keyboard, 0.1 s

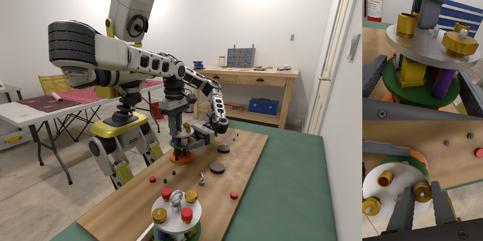R -26 275 608, 0 100 0, -59 0 -81, 24. L -4 339 640, -83 9 -55, -55 0 83, 94. Base. Camera 424, -1 36 93, 100 2 0

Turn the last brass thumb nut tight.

R> e10 x23 L> x10
